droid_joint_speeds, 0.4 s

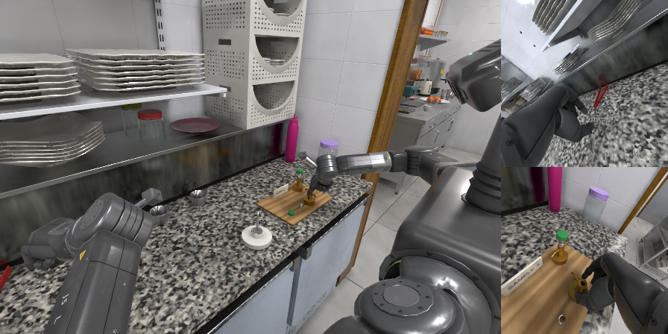R joints 71 62 -83 104 -143 89 -47, 508 -401 908, 33 6 -94, 17 -99 -1, 16, tips 15 25 124, 15 69 125, 7 43 74, -10 40 66, -21 39 60. L joints 65 80 -51 116 42 -73 61, 499 450 1097, 31 15 -94, -85 -39 -34, 9, tips 15 -29 124, 15 -64 125, 6 -44 74, -10 -40 66, -21 -39 60. Torso joints 315. Base. Camera 26 468 1471, 63 -64 -43, -70 -71 4

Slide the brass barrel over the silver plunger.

[0.00, 0.00, 0.00, 0.00, 0.00, 0.00, 0.00, 0.89, 0.000, 0.010, 0.000, 0.000, -0.012, 0.000, 0.000, 0.000, 0.000, 0.000, 0.000, 0.000, 0.000, 0.000, 0.000, 0.00, 0.00, 0.00, 0.00, 0.00, 0.00, 0.00, 0.90, 0.000, 0.000, 0.000, 0.000, 0.000, 0.000, 0.000, 0.000, 0.000, 0.000, 0.000, 0.000, 0.000, 0.000, 0.000, 0.000, 0.000, 0.000, 0.000]
